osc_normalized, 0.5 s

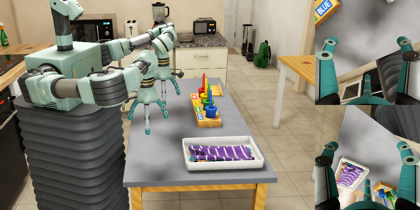R 383 -17 179, 0 0 -100, -38 92 0, 142, tips 0 -82 146, 71 41 147, -71 41 146. L 354 230 184, 1 -1 -100, 39 -92 1, 142, tips 0 82 146, 71 -41 147, -71 -41 146. Base. Camera 842 -1022 739, -35 84 -41, 93 37 -3

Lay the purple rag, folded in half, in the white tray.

[-0.001, -0.003, 0.000, -0.004, -0.003, -0.001, -1.00, 0.000, 0.000, 0.000, 0.000, 0.000, 0.000, 0.000, 0.000, 0.000, -0.004, -0.001, -0.001, 0.000, 0.000, 0.000, -1.00, 0.000, 0.000, 0.000, 0.000, 0.000, 0.000, 0.000, 0.000, 0.000, 0.000, 0.000, 0.000]
